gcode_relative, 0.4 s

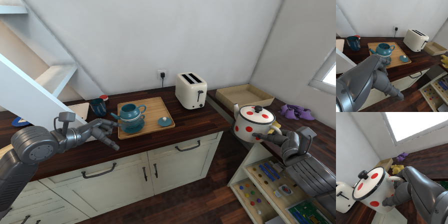R 434 -395 179, 86 27 -44, 33 -94 6, 20, tips 15 2 126, 21 42 62, 6 33 89, -12 65 121, -34 78 112. L 409 195 188, 16 -72 -68, -98 -21 -1, 70, tips 15 12 123, 15 -104 124, 6 -43 74, -10 -40 66, -21 -39 59. Base. Head 0 38. Camera 78 -1 561, 79 0 -62, 0 -100 0

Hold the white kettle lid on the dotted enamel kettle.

T1 G91 G1 X35.2 Y55.6 Z14.1 A-1.6 B0.8 C7.0 S5.7
T2 G91 G1 X-0.1 Y-0.2 Z0.1 A0.0 B0.0 C0.0 S47.7
T2 M100 (thumb) 0.3 -16.9 1.4
T2 M100 (index) 0.0 15.5 2.3
